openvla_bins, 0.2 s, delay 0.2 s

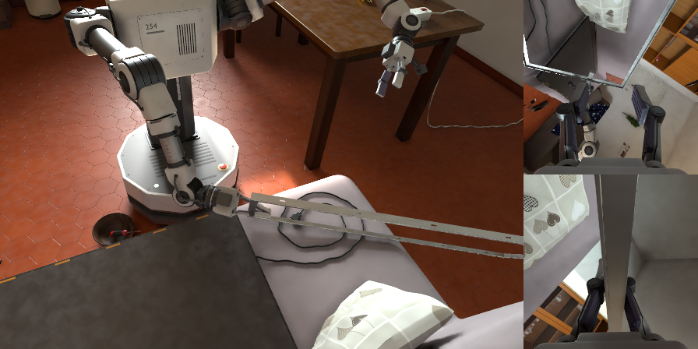R 11 98 957, 96 24 -12, 26 -94 20, 3. L 365 -250 1045, -35 89 -29, 35 -16 -92, 57. Camera 1465, 7 -68 -73

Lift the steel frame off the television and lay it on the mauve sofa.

126 132 130 129 129 128 0 128 128 128 128 128 128 152
